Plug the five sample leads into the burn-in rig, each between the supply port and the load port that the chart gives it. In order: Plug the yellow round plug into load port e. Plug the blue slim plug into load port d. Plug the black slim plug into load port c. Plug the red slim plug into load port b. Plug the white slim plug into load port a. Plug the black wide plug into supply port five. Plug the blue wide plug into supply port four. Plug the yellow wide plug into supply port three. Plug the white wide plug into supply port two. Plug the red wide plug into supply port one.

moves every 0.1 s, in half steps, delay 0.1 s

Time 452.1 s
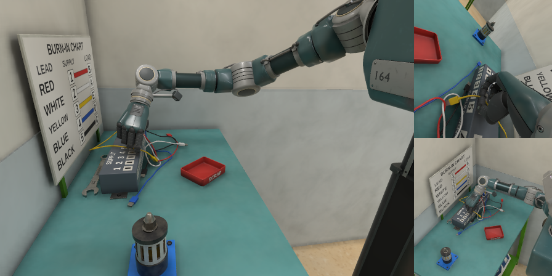C523 R453578408483598499503500400000t519539607i521551609m506543568r490540561l479540555e536529451

R504484498t501515490i502486489m500500497r500501497l500501498
R504478498m500500497l500501498
R503472500m500501498
R501472498m500501498r499501499l500501499
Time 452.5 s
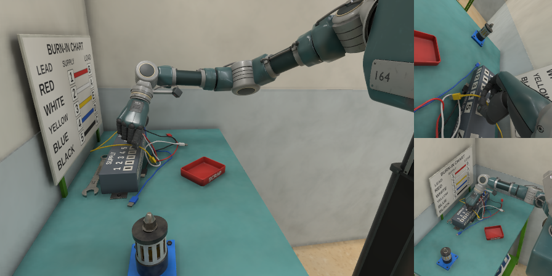C523 R453575408483598499503500400000t518539607i519551609m506543564r491541558l479541552e536528452

R503480497m500501499r499501499l500501499
Rm500501499
Rr500501499
hold
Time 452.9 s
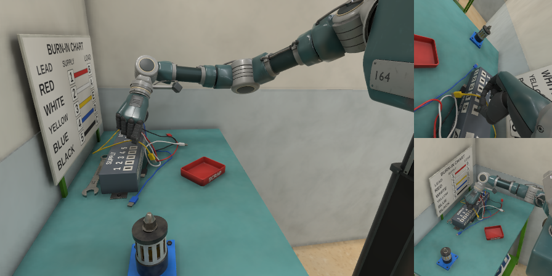C523 R453572408483598499503500400000t518539607i519551609m506545563r490542556l478542551e536527452

Rr500501499
hold
R503482497500504500500
R503458497500510500500e500484513
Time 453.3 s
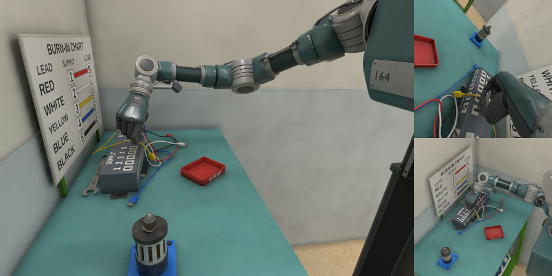C523 R453572408483599499502500400000t518539607i519551609m506545563r490543556l478542551e536527452

R499438494500518500500e500476518
R501436490500524500500
R498450483500528500500
R496474476500532500500
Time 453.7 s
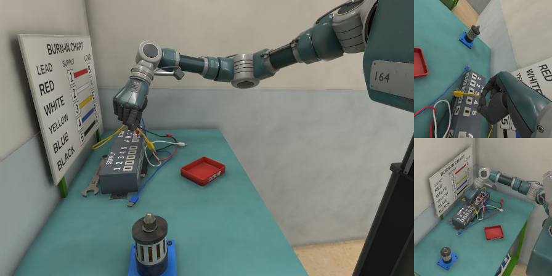C523 R453560407483598502488500401000t518539607i519551608m506545563r490543556l478542551e537523456

R494490469498536499500
R494496466498538499500
R493496468500538500500
R494498469500538500500
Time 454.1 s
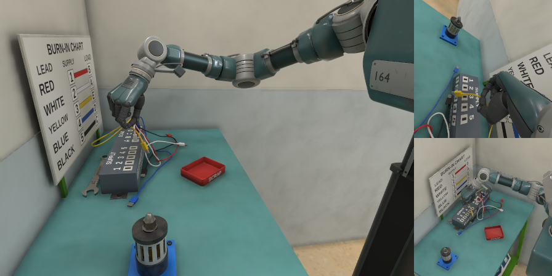C523 R451558401484599506463500407000t518539607i519551608m506545563r490543556l478542551e537523457

R494498469500538500500
R496498468500536500500
R494496466500536500500
R494498469501538498500
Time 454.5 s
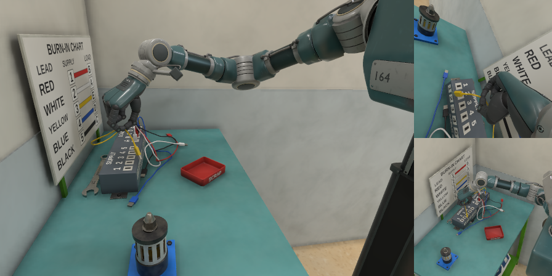C523 R450558395487599510439500421000t518539607i519551608m506545563r490543556l478542551e537524455

R494498469500538500500
R494502466500538500500
R495510462500536500500
R495520459500536500500
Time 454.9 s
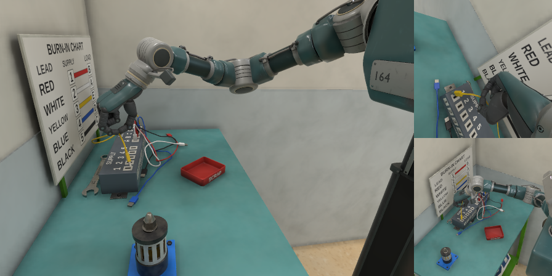C523 R448559388490599514418500443000t518539607i519551608m506545563r490543556l478542551e533528448

R496530458501536498500
R496536458501536498500
R497532463502530501500
R499526470502524501500
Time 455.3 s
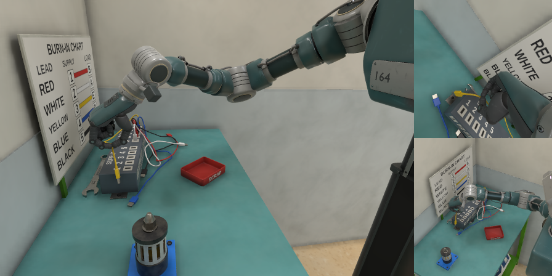C523 R447564380494599515407500463000t518539607i519551608m506545563r490543556l478542551e530532441

R501516483500514500500i503486490
R502506491500506500500
hold
hold
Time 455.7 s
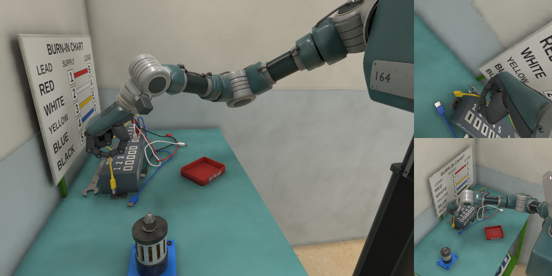C523 R446568378495599516404500471000t517539607i519551608m506545563r490543556l478542551e529534436

hold
hold
hold
R500512497496502499500
R498526496493506499500
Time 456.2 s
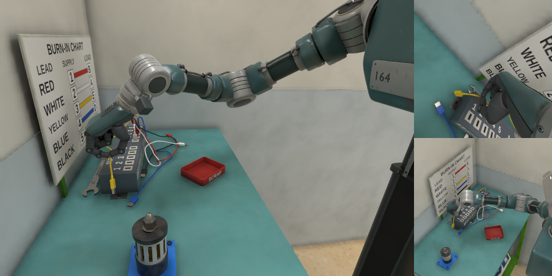C523 R446567378495599516404500471000t517539607i519551608m506545563r490543556l478542551e529534435

R499534494491508498500
R501532496491506498500
R503524497491506498500
R503516497491506498500
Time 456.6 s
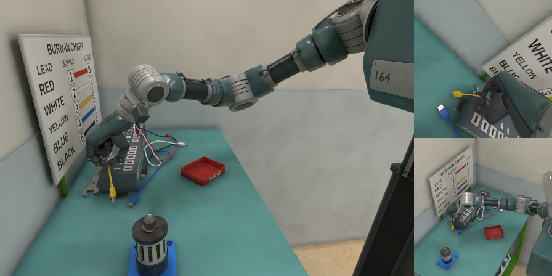C523 R446574377498599510403500476000t517539607i519551608m506545563r490543556l478542551e531538434

R504514498491504498500
R504514498491504498500
hold
hold
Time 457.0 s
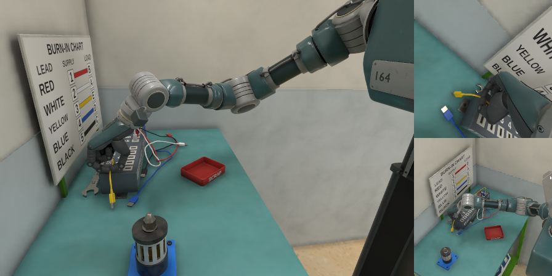C523 R446578376500600504402500479000t517539607i519551608m506545563r490543556l478542551e532539434

hold
Rt502513491i503488491m500500501r500500501
Rt501505495i501497495m500500502r500500503l501498502
Rt500496499i499508499m500499506r500498508l500499505
Rt500492500i499511500m500499506r500498505l500498505
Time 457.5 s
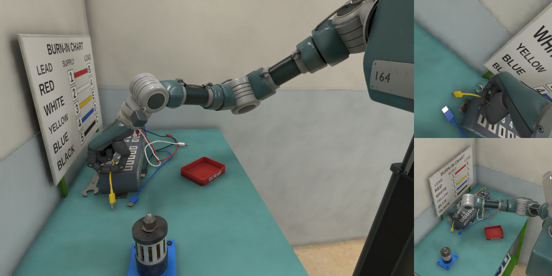C523 R446578376500600504402500479000t517539607i519552608m506545563r490542557l478541551e532539434

Rt500491501i498511501r500499503
Rt500495501i499506501m500500502r500500502l500500502
Ri500501500m500500502l501500502
Rm500500505r500500502
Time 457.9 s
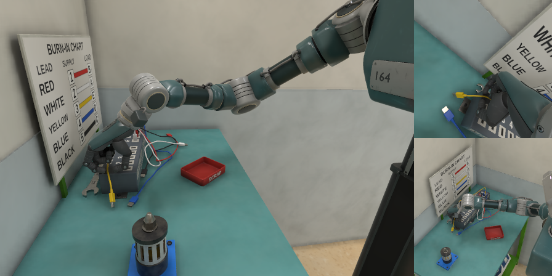C523 R446578376500600504402500479007t517531607i518563608m507544570r490541563l478540557e532539434

Rr500500502l500500502
Rm500500502l500500502
Rm500500501
R503496497
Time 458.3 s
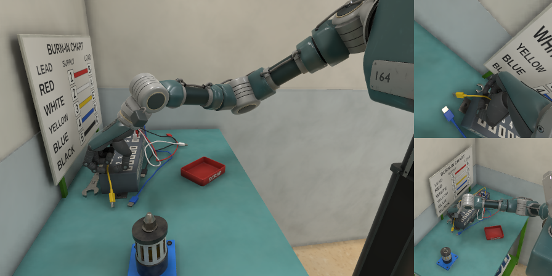C523 R446578376500600504402500479007t517531607i518563608m507544574r490541565l478539559e532539434

R503490497
R503482497
R503472500e492486506
R503462500
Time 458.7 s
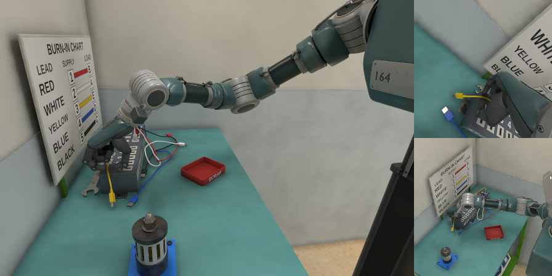C523 R446575376500600504402500479007t517531607i518563608m507544574r490541566l478539560e532539434

R501466498
R501482498
hold
hold
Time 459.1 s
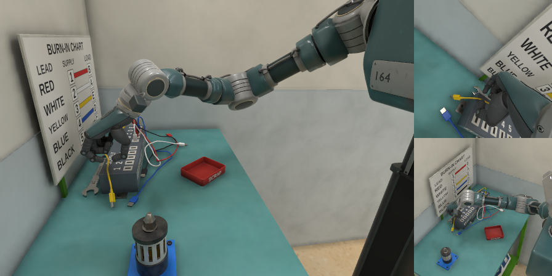C523 R446570376500600504402500479007t517531607i518563608m507544574r490541566l478539560e530536435

R504490501497508500500t500497500i500503500
R509484502493518499500t499492500i499508500
R513484503490526499500t499487501i498513500
R519486503487532500500t499487502i498513501
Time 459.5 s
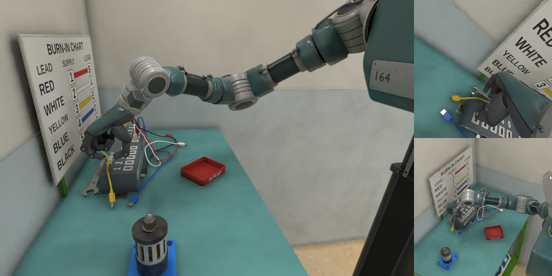C523 R447568376500600500401500488015t517526607i517568608m507544574r490541566l478539560e531537435

R523490504487534500500t499491501
R526494506487534500500
R526498506487534500500t499498500
R526498506486534501500
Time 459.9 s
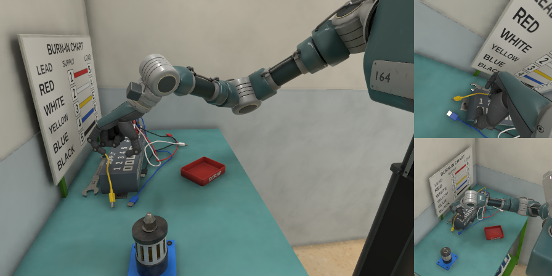C523 R451567377499600490401500512031t516515608i516579609m507544574r490541566l478539560e534540436

R528498507487534503500
R528500507489534504500
R528500507489534504500e517516501
R529500506489534504500e518516500
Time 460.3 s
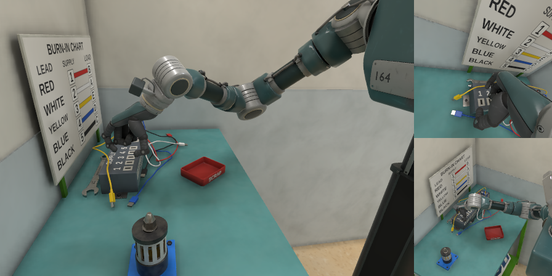C523 R457566379492598481408500539032t515515608i516579609m507544574r490541566l478539560e539545436

R529500506488534505500e520518498
R527500505489534507500
R529502506491534508500
R529502506491534508500
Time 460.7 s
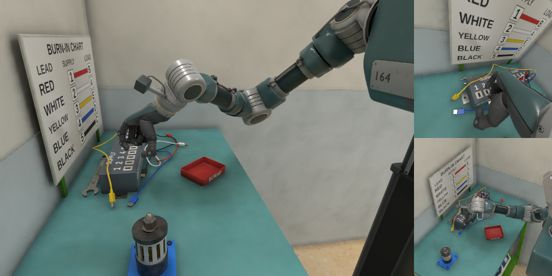C523 R461566380483596476419500559032t515515608i516579609m507544574r490541566l478539560e542548436

R526504506491534508500
R525508505491534508500
R525516505492534509500
R523520504494534510500
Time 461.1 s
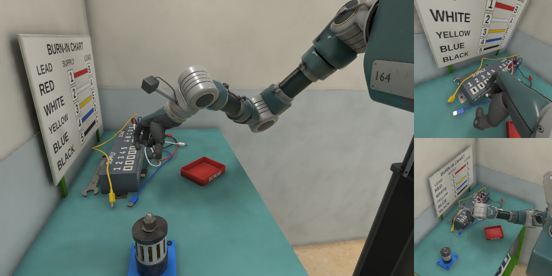C523 R466568382470592475436500577032t515515608i516579609m507544574r490541566l478539560e547553433

R520528501495532509500
R514534502495528509500e518518484
R508538499498520506500
R506536499499510504500
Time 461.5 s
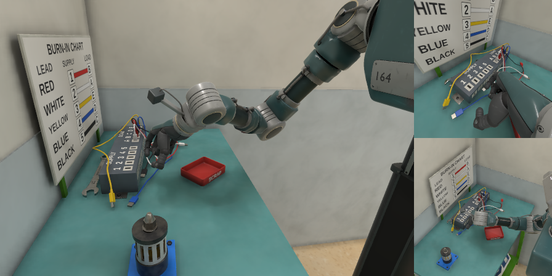C523 R469574383459589479454500589032t515515608i516579609m507544574r490541566l478539560e552558429

R504522498
R503508500
hold
hold
R492518491
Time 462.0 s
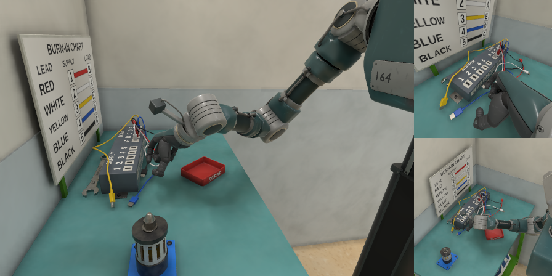C523 R469578383458588479456500590032t515515608i516579609m507544574r490541566l478539560e555560429

R482538485503502500500
R482544485
R488538490
R495534496502500501500
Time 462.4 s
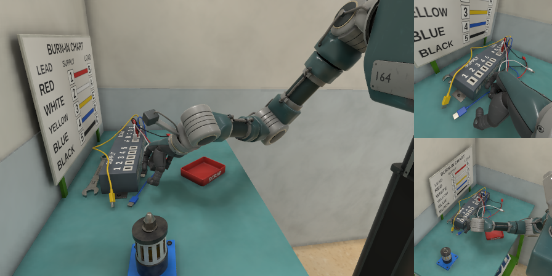C523 R466584381458589481457499590032t515515608i516579609m507544574r490541566l478539560e554561425

R498530499e502500501
R501518498
hold
hold
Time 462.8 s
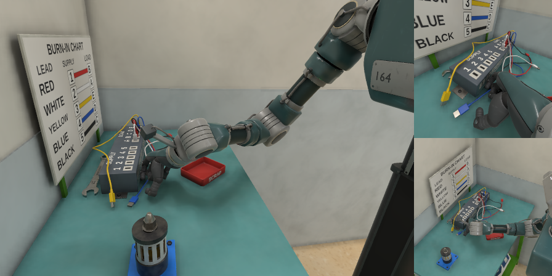C523 R465590380457588481457498590032t515515608i516579609m507544574r490541566l478539560e554561425

hold
R501500498498500499500
R501504498496500499500
R501508498494500498500
R503508500
